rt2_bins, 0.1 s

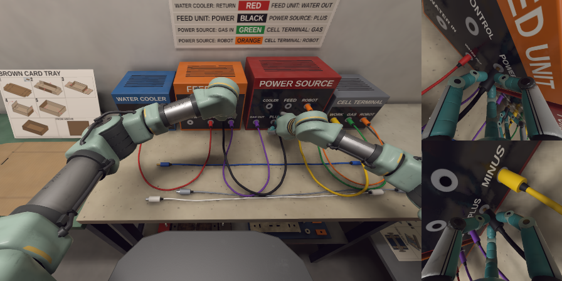R 660 -274 60, 77 3 -64, -64 3 -77, 15, tips 0 -12 145, 16 9 146, -15 8 145. L 662 -47 139, 74 -8 -67, 67 -1 74, 16, tips 0 13 145, 16 -8 146, -15 -9 146. Base. Head 0 45. Camera 108 -2 529, 71 0 -71, 0 -100 0

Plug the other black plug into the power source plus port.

0 128 128 128 128 128 128 255 128 128 128 128 128 128 128 128 128 128 128 128 128 128 128 254 128 128 128 128 128 128 128 128 128 128 128 128 128 128
